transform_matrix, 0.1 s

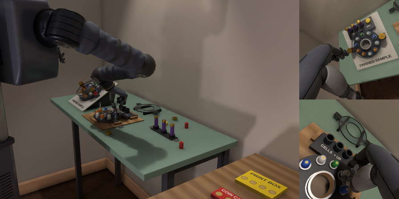R 523 -69 58, 0 0 -100, 94 -34 0, 4, tips 16 33 124, 16 58 126, 7 45 63, -10 43 56, -22 42 51. L 461 315 274, 1 0 -100, -99 17 -1, 96, tips 15 12 123, 21 -106 124, 4 -106 125, -13 -107 122, -28 -104 102. Base. Camera -576 -920 526, 82 49 -29, 52 -86 1
right matrix: 0.344 0.939 0.001 0.523 0.939 -0.344 -0.004 -0.069 -0.004 0.002 -1.000 0.058; gripper: 0.004; thumb: 0.016 0.033 0.124; index: 0.016 0.058 0.126; middle: 0.007 0.045 0.063; ring: -0.010 0.043 0.056; little: -0.022 0.042 0.051
left matrix: -0.169 -0.986 0.006 0.461 -0.986 0.169 -0.001 0.315 0.000 -0.006 -1.000 0.274; gripper: 0.096; thumb: 0.015 0.012 0.123; index: 0.021 -0.106 0.124; middle: 0.004 -0.106 0.125; ring: -0.013 -0.107 0.122; little: -0.028 -0.104 0.102
base: 0.000 0.000 0.000

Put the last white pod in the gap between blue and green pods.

right matrix: 0.342 0.940 0.000 0.523 0.940 -0.342 -0.004 -0.070 -0.003 0.002 -1.000 0.056; gripper: 0.000; thumb: 0.018 0.047 0.120; index: 0.018 0.044 0.121; middle: 0.006 0.044 0.063; ring: -0.010 0.042 0.056
left matrix: -0.169 -0.986 0.006 0.461 -0.986 0.169 -0.001 0.315 0.000 -0.006 -1.000 0.273
